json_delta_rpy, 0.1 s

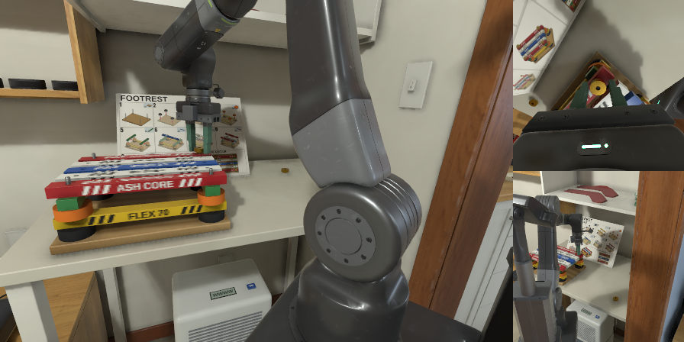R 514 -130 136, 0 -1 -100, -98 -19 0, 38. Base. Camera 12 324 286, 54 -79 -30, -82 -58 4

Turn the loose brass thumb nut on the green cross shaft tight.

{"arm": {"position": {"x": 0.0, "y": -0.3, "z": -0.6}, "rotation": {"roll": 0.1, "pitch": -0.1, "yaw": 12.1}}}
